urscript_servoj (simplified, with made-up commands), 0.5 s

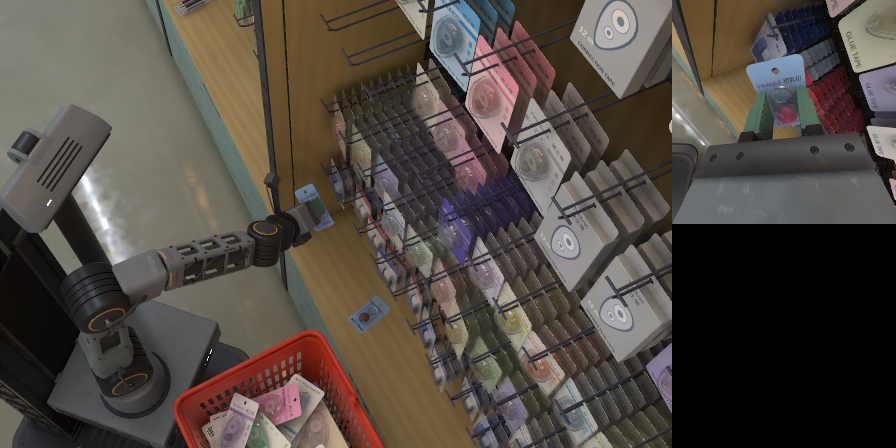R joints -50 -1 117 67 23 49, 328 419 396, 22 81 -55, 71 26 66, 31. Torso joints 123. Camera 621 -340 1949, -13 43 -89, 94 33 2
servoj([-0.8662, -0.0126, 2.0445, 1.1655, 0.3992, 0.8468])
rq_move(171)
set_torso([0.123])

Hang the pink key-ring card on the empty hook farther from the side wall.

servoj([-0.9252, -0.1238, 1.9891, 1.4303, 0.2316, 0.9121])
rq_move(184)
